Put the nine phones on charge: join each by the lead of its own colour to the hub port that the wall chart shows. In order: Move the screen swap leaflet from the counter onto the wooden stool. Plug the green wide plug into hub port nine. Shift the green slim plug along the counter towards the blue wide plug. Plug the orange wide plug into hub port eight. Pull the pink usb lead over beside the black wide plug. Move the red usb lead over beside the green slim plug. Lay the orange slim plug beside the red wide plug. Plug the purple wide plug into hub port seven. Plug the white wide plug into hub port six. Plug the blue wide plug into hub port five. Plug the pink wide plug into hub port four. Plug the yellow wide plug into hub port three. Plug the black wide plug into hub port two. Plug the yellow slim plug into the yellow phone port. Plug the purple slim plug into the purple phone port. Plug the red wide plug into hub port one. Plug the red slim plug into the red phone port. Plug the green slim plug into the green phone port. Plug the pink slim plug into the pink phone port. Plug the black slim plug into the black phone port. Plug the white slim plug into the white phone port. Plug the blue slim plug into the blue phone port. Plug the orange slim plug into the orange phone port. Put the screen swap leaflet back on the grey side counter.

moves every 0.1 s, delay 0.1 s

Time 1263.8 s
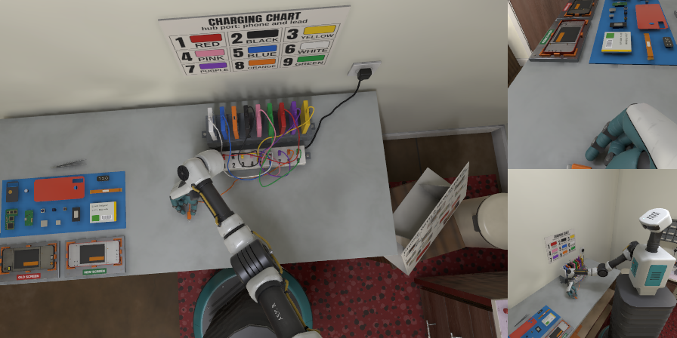C580 R444812268512577437402521506007t515531624i515563625m506544574r490540566l479539559e498750231

R499504498
R501504499
R500503500
R500503499
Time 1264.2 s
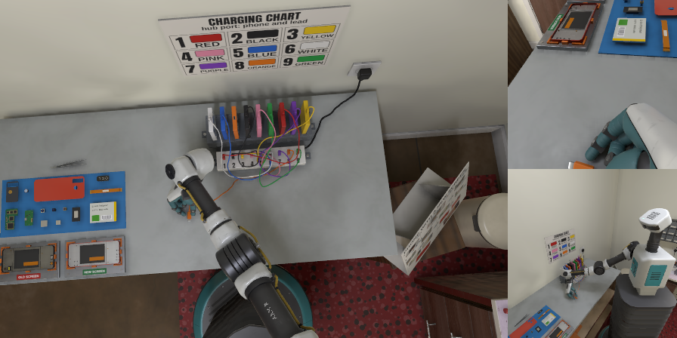C580 R444814268522576439404528499007t515531624i516563625m506544574r490540566l479539559e490742235

hold
R500503499
Ri499502501
hold
